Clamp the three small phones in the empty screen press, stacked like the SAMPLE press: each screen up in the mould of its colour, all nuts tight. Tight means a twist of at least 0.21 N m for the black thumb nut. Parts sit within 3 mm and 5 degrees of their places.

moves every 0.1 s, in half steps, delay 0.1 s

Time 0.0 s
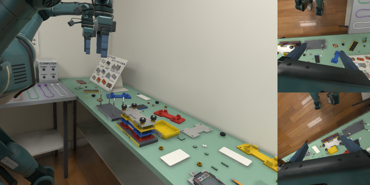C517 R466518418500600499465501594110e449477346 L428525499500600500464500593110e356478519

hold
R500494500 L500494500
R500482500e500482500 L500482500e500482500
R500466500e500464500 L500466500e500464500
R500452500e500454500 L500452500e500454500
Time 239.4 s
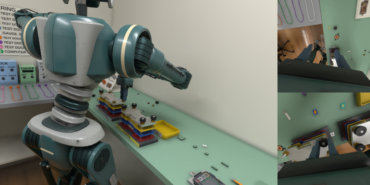C517 R485584487500600500540500408025e553539456 L409536538500600500595500531073e343492504

R503500503500602500500
R505500503500564500500
R504500501500526500500
hold
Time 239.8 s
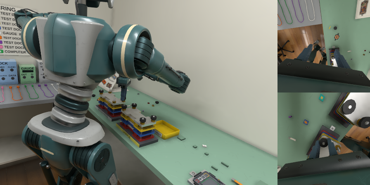C517 R485584487500600500482500402025e551544454 L409536538500600500595500531073e343492504

hold
R504500501500500500511
hold
hold
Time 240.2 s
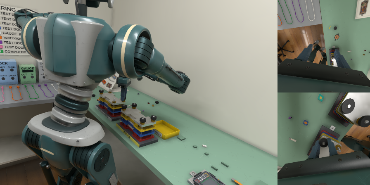C517 R486584487500600500481500402030e551544454 L409536538500600500595500531073e343492504

hold
R498500501500492500500
R498500501500454500500
R500500500500414500500e507476508
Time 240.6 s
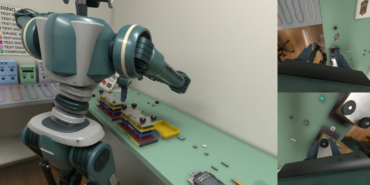C517 R486584487500600500487500401036e552544454 L409536538500600500595500531073e343492504

R502500499500396500500
R500500500502392499500
R500500500502392499500
R500500500500392500500
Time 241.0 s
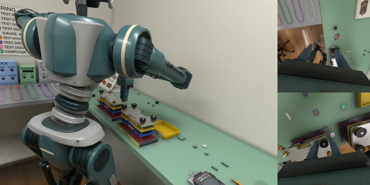C517 R486584487500600500559500419036e553539456 L409536538500600500595500531073e343492504

R500500500500392500500
R500500500500390500500
R500500500500390500500
R500500500500392500500e504474507
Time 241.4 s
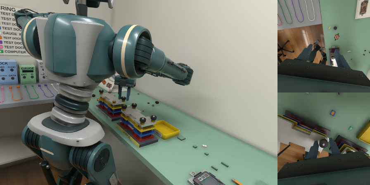C517 R486584487500600500599500485036e554535457 L409536538500600500595500531073e343492504

R500500500500392500500
R500500500502392499500
R500500500503392501500
R500500500500390500500
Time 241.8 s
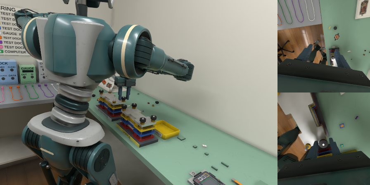C517 R486584487500600500580500560036e555530458 L409536538500600500595500531073e343492504

R500498500500390500500
R500500500500390500500
R500500500500390500500
R500500500500392500500
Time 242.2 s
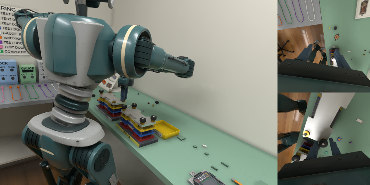C517 R486584487500600500513500599036e555527459 L409536538500600500595500531073e343492504

R500500500500392500500
R500500500500392500500
R500500500500390500500
R500498500500392500500e499480504
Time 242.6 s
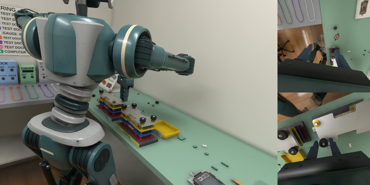C517 R486584487500600500438500579036e555524460 L409536538500600500595500531073e343492504

R500500500500390500500
R500500500500392500500
R500500500500392500500
R500500500500390500500
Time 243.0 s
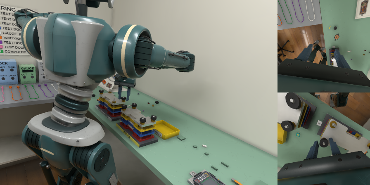C517 R486584487500600500401500512036e555520460 L409536538500600500595500531073e343492504

R500500500500390500500
R500500500500392500500
R500500500500392500500e501484502
R500500500500398500500 Le501504502
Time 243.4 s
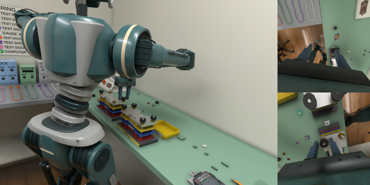C517 R486584487500600500423500437036e555518461 L409536538500600500595500531073e343492504

R500500500502434499500
hold
R500498500500496500500
hold
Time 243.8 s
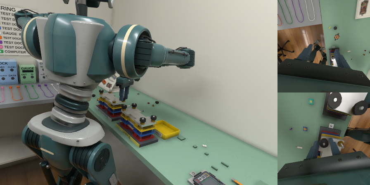C517 R486584487500600500453500412036e555516461 L409536538500600500595500531073e343492504

hold
R500502500500500500464
hold
R502500499
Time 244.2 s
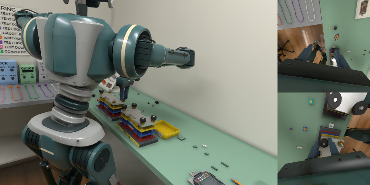C517 R486584487500600500453500412028e555516461 L409536538500600500595500531073e343492504

hold
R503500501500508500500
R503500501500546500500
R503500501500588500500
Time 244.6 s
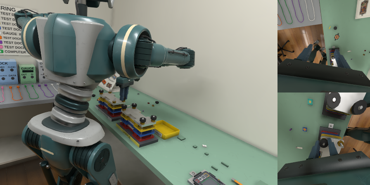C517 R486584487500600500448500414027e555516461 L409536538500600500595500531073e343492504

R503500501500610500500
R503500501500614500500e503508497
R503500501500612500500
R503500501500614500500
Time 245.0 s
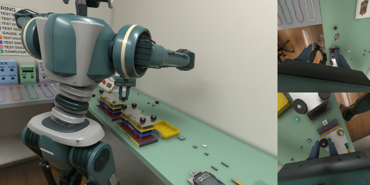C517 R486584487500600500403500474027e555518461 L409536538500600500595500531073e343492504

R503500501498614501500
R503500501498616501500
R503500501500616500500
R503500501500614500500
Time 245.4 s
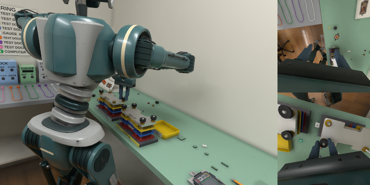C517 R486584487500600499416500554027e555521460 L409536538500600500595500531073e343492504

R503500501500612500500
R503500501500612500500
R503500501499614498500
R503500501499614498500e499510498
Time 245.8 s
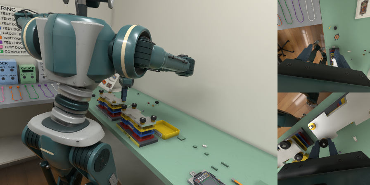C517 R486584487500600500480500598027e556525459 L409536538500600500595500531073e343492504

R503500501500616500500
R503500501500614500500
R503500501500614500500
R503500501498612501500
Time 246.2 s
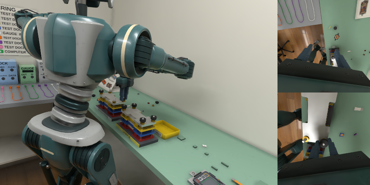C517 R486584487500600500559500581027e555528459 L409536538500600500595500531073e343492504

R503500501498612501500
R501500502500614500500
R501500502500616500500
R501500502500612500500
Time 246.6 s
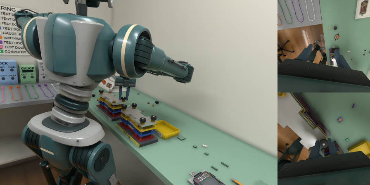C517 R486584487500600500599500512027e555532457 L409536538500600500595500531073e343492504

R503500501500612500500
R501500502500608500500e497514497
R501500502498592501500
R501500502498570501500
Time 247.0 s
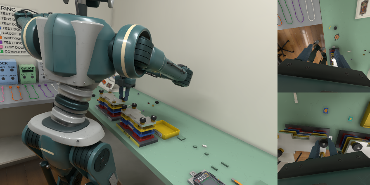C517 R486584487500600500578500438027e554536456 L409536538500600500595500531073e343492504

R501500502500540500500
hold
hold
hold
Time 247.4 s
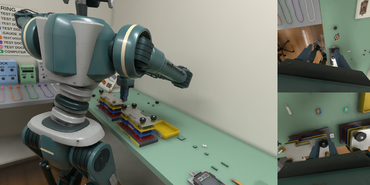C517 R486584487500600500561500421027e554538456 L409536538500600500595500531073e343492504

R501500502500510500500
R501500502500520500500
hold
hold
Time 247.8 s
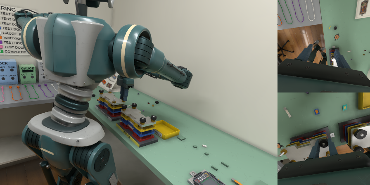C517 R486584487499600500554500416027e554539456 L409536538500600500595500531073e343492504

hold
R501500502499512498500
R501500502499520498500
R501500502500516500500
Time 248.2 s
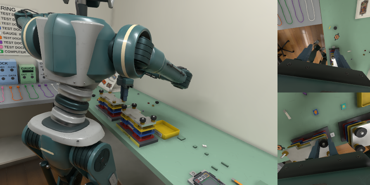C517 R486584487500600500549500413027e553539456 L409536538500600500595500531073e343492504

hold
hold
R501500502500510500500
R501500502500518500500
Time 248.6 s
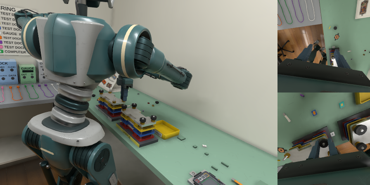C517 R486584487500600500542500409027e553539456 L409536538500600500595500531073e343492504

R501500502500516500500
hold
hold
R501500502500510500500
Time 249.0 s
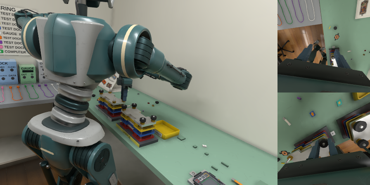C517 R486584487500600500536500407027e553540456 L409536538500600500595500531073e343492504

R501500502500518500500
R501500502500516500500
hold
hold
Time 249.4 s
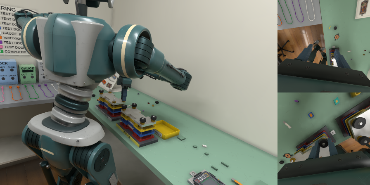C517 R486584487500600500527500404027e553541455 L409536538500600500595500531073e343492504

R501500502500510500500
R501500502500518500500
R501500502500516500500
hold
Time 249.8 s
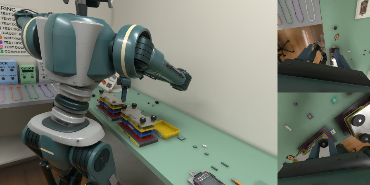C517 R486584487500600500518500402027e553541455 L409536538500600500595500531073e343492504

hold
R501500502500510500500
R501500502500518500500
R501500502500516500500
